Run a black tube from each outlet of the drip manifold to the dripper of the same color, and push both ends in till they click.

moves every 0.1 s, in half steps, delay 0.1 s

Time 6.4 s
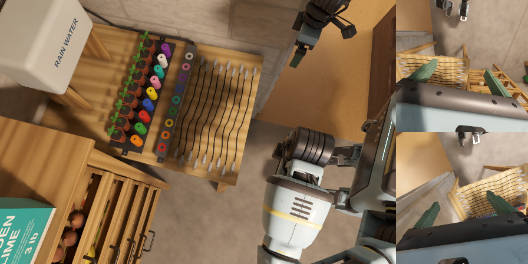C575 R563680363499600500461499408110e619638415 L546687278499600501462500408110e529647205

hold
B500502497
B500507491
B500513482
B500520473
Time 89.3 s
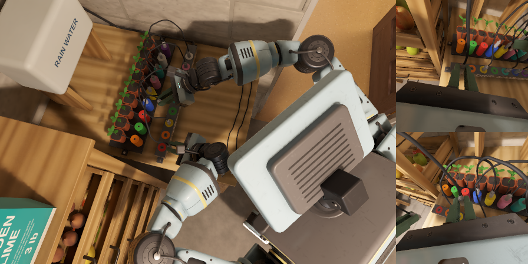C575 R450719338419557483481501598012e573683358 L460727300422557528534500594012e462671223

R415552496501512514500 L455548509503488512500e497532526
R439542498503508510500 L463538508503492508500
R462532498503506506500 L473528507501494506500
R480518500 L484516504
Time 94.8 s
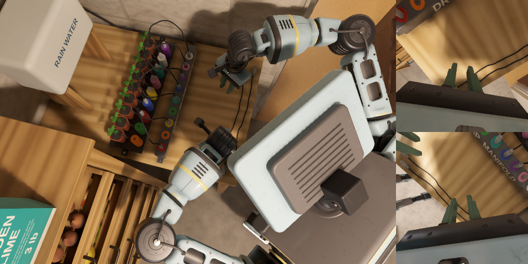C575 R513726353486598488429499571024e597673367 L499740305490598519589501546024e462678232

R568560580541460470500e504500502 L538508442448552485500
R557552585544462473500 L526508437447552489500
R547544584544464475500 L514512436447550495500
R535542569540468482500 L505518445454546501500
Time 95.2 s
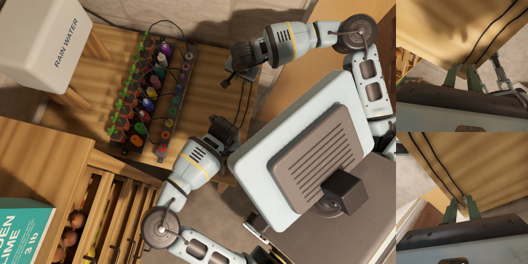C575 R528739370509598518412499547024e598673368 L508742293501598482600500508024e465681239

R523542552533472487500e503518508 L500526458460538504500
R513540533525480491500e499528510 L499530474470528505500e526500538
R508534515518486494500e495524509 L499528488480520504500e527488529
R502518504510492497500 L500516496e516490517
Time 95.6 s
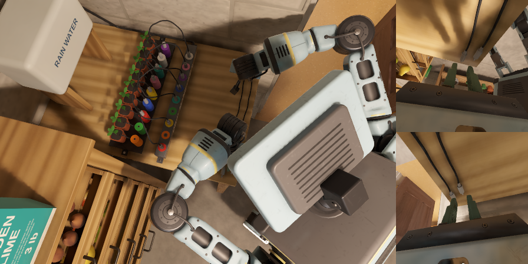C575 R533748382513589544404500528024e599677369 L509748283490589454598500479024e470684248

R500506500 L500506498498502500500
hold
L500500502500500500500
hold
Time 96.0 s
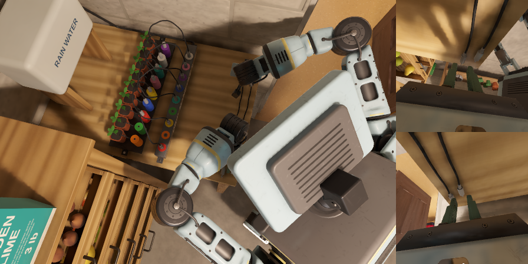C575 R534750382513586549403500525024e599678369 L508750283488587451597500475024e472683250

L500500500
hold
hold
R498514500500502500497 L498514500500500500497
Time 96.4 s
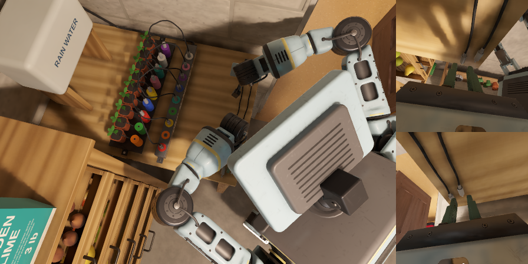C575 R534750382513587548403500525024e599678369 L508750283488587451597500475024e472683250

R498528502 L498528500
R498534502 L498534500
R500530500 L500532500
R500522500 L500522498
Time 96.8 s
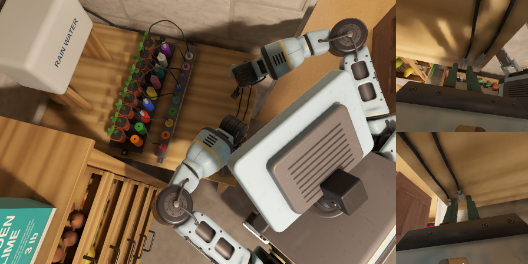C575 R533755383513587548403500526021e597681370 L508754283488586451597500475021e471685250

R500514500 L500512500
hold
L500502500
R500502500500500500479 L500502500500500500479
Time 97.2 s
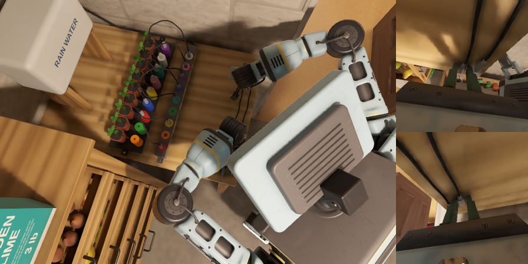C575 R533758383513586548403500526021e596682370 L508757283487586451597500475021e471687251

hold
hold
R502502500
hold
hold
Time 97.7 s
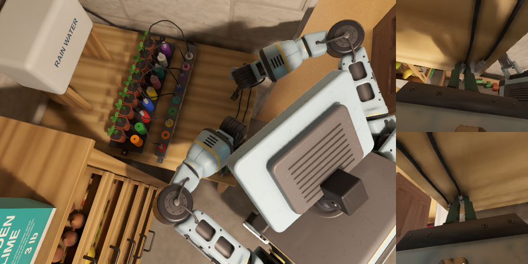C575 R533758383513586549403500526012e596682370 L508757283488586451597500475012e471687251

hold
R497482494490508503500 L496482504510490499500
R491462489479518506500 L495462511522480496500
R478442482469530513500 L487444513534470495500
R469440475461538516500 L478440516542464496500
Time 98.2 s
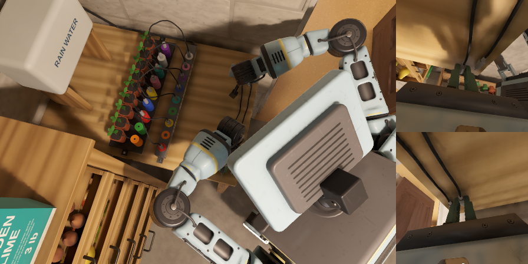C575 R533754382514590541405500532012e598681370 L508753284492590457598500482012e469685247

R457438470456542523500e500492498 L466436520550458499500e464456405
R448442467455546529500e500498500 L460440522555454503500
R444446465457548532500e506506503 L456444523553452509500
R442452464457548536500e513510507 L450448523554452513500
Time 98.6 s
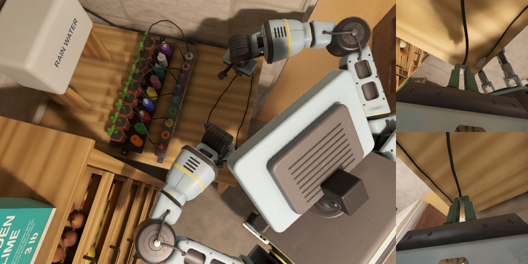C575 R524741376505599509419499559012e598680370 L501740288501600491599500512012e462676228

R436454464462546542500e523506508 L446450526552454519500
R432456463466546544500e525512510 L443452528551454523500
R423460457471546547500e525514510 L437452532549454527500
R415464454475546549500 L428454539547454531500
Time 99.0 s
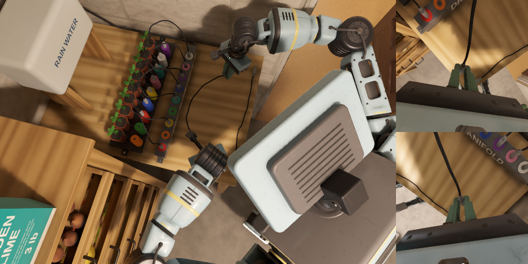C575 R512732369479597485441499581012e601682371 L491731292488597523591501542012e460671212

R405470451479546552500 L418460546544454534500
R398478450483544552500 L410466549538456536500
R409494451490536543500 L412480543529464533500e507496531
R421506456495530535500 L417496535523470528500e505502532
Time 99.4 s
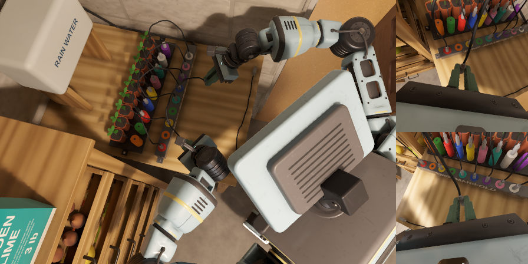C575 R491724358436575485476500597012e602684372 L473720302452576545568500573012e461668212

R430512459497526528500 L420506528517474524500e501512532
R433524458498522524500 L416524523512478521500e495524529
R435538458500518520500 L407540517510480519500e490534523
R436546464500516518500 L409546515508484515500e488540517
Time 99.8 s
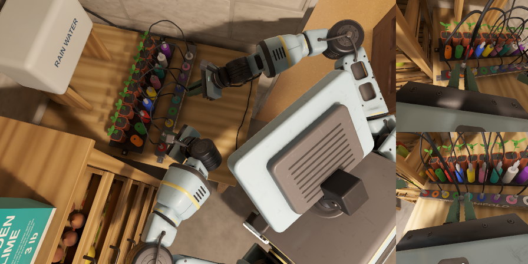C575 R477725350421561495494500600012e593682369 L457720308433560543554500584012e461670218

R439550474500514516500 L415546513505486512500e490538517
R450540487501510512500 L433534511505490510500
R463532496501508508500 L453524509503494506500
R480520500 L474512505500496504500
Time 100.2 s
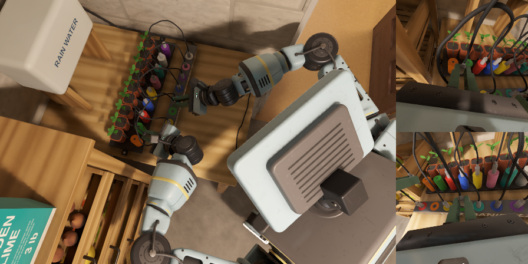C575 R462736343414550505505500600012e581694366 L437730312422550537543500590012e459678222

R492508499 L490504501500498502500
hold
hold
hold
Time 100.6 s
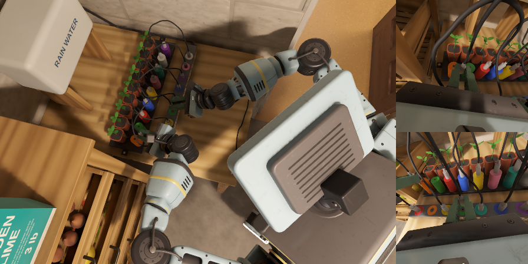C575 R459738343413548506507500600012e579698365 L433731312420549536541500591012e459679223

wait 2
R501510494 L495500511
R503518490 L490498521500500498500
R503520492 L487498529
R502516496 L485496534500500498500
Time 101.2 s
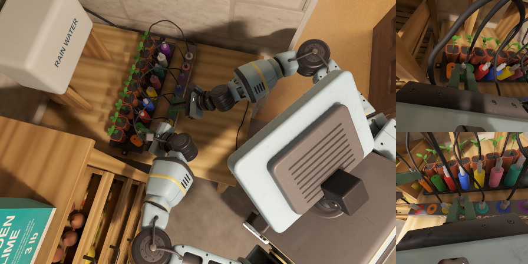C575 R460740342413549506507500600012e578700365 L432731315421549536541500591012e459680225

R498518498 L485498532
R494522499e494508497 L489500527e508500523
R496530500500500496500 L492502519
R502540500499500492500 L495500511
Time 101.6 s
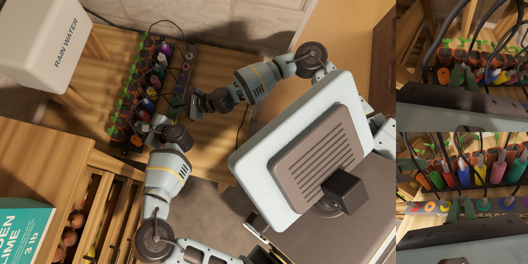C575 R459744341413549507507500600012e578703365 L430731320421550536541500591012e461681230

R502552502499500490500 L496502504500500498500
R502556502499500488500
R502558502499502486500
hold
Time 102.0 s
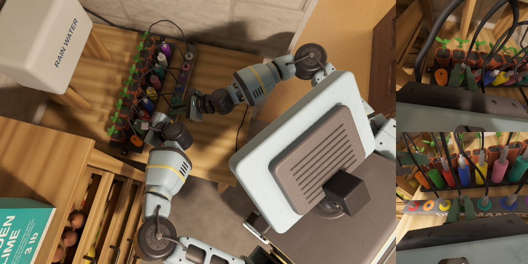C575 R459746341413548506507500600012e577704365 L429731322421550536541500591012e461681231

hold
R500544502499500488500
R500528502499500494500
R500510502500500498500
R500506502498500498500e500496500
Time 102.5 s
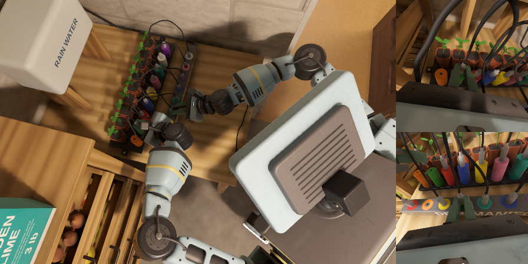C575 R459747341413549507507499600012e577705365 L429731322421550536541500591012e461681231

R500504502e500492500
Re500496500
hold
R500506502500502500500
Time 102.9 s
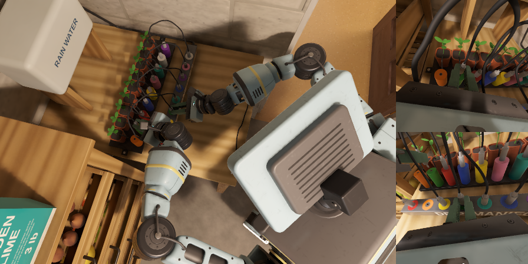C575 R459747341413549506507500600012e578704365 L429731322421550536541500591012e461681231

R502516502500502504500
R502528502501500506500
R502540502
R502548502499500492500 L498504502
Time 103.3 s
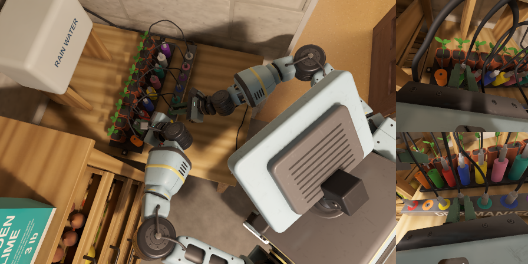C575 R459747341411545507508500600012e579708365 L429731322421550536541500591012e461681231

R502550502
hold
R502550502
R502546502
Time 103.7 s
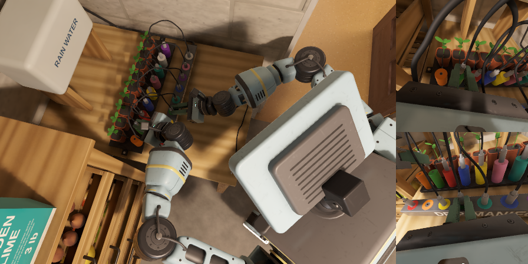C575 R460747341410542507507499600012e579710366 L429731322421550536541500591012e461681231

R502526502497502494500e498496498
R502506502498502500500
R502502502
R500502500500500498500
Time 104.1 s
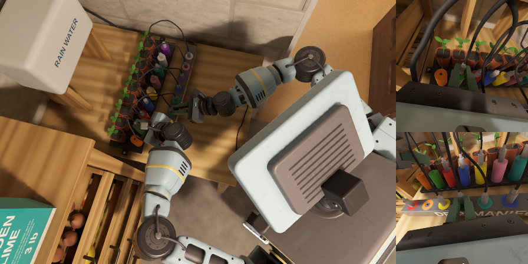C575 R460747341409541507508500600012e580710366 L429731322421550536541500591012e461681231

hold
hold
R500502502500500500510
hold
